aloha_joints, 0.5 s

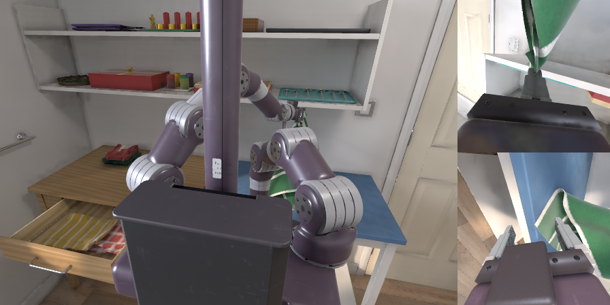R joints -30 66 44 69 29 -51 -91, 515 -24 797, 78 2 -62, 62 2 78, 85. L joints -30 43 2 81 8 -25 -7, 678 -149 1248, 88 -43 -21, 44 90 0, 3. Torso joints 807. Base. Camera -392 -88 1537, 88 20 -42, 23 -97 1
[-0.522, 0.755, 0.041, 1.415, 0.146, -0.432, -0.121, 0.03, -0.524, 1.160, 0.760, 1.206, 0.505, -0.890, -1.588, 0.90, 0.807, 0.000, 0.000, 0.000]

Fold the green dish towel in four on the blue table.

[-0.519, 0.746, 0.056, 1.438, 0.128, -0.460, -0.105, 0.00, -0.483, 1.193, 0.698, 1.170, 0.488, -0.722, -1.618, 0.90, 0.807, 0.000, 0.000, 0.000]
